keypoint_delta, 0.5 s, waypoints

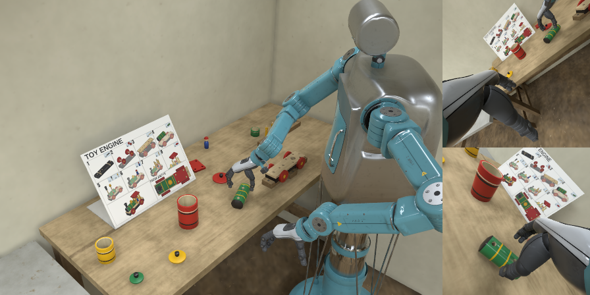R 69 1021 1348, 0 100 0, -95 0 32, 70, tips 15 4 124, 21 89 126, 4 89 125. L 176 916 886, -1 100 0, 84 1 -54, 96, tips 15 12 123, 21 -106 124, 4 -106 125. Base. Camera 1092, 0 53 85, 100 1 0

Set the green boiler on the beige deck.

R500544502505501499497501502t500500500i500500500m500500500 B500500500
